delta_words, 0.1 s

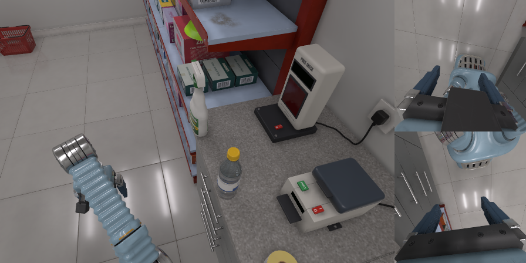R -278 648 297, 0 100 0, -96 0 -26, 94. L -697 646 290, 0 100 0, 96 0 27, 94. Camera 1552, -1 76 65, 100 1 0

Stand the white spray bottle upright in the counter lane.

R up 23 tipaway 0 L up 23 tipaway 0
